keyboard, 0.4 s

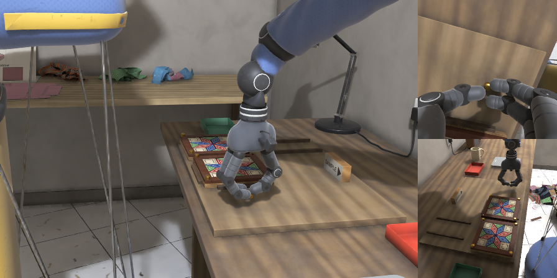R 101 447 999, 0 100 0, -93 0 -38, 3, tips 0 -15 159, 15 13 160, -15 9 159. Camera 497, 1 30 95, 100 -3 0

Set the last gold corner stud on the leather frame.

> d9 r8 w110 x3
